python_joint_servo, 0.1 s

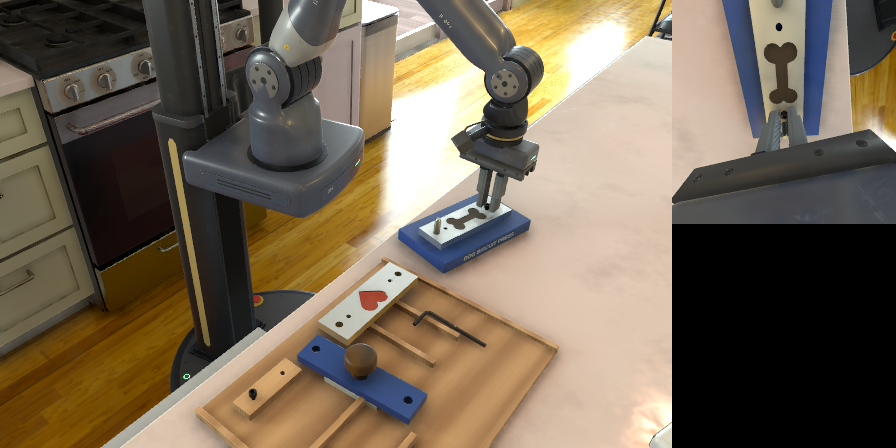R joints 6 34 94 1 52 -82, 481 -41 52, -1 1 -100, -97 24 1, 13. Torso joints 529. Base. Camera 630 -897 609, -37 72 -59, 89 46 0
arm.servo_j([0.101, 0.597, 1.643, 0.009, 0.914, -1.440])
arm.gripper.move(0.013)
torso.move(0.529)
base.move(0.000, 0.000, 0.000)

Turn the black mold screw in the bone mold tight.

arm.servo_j([0.103, 0.593, 1.647, 0.012, 0.908, -1.690])
arm.gripper.move(0.008)
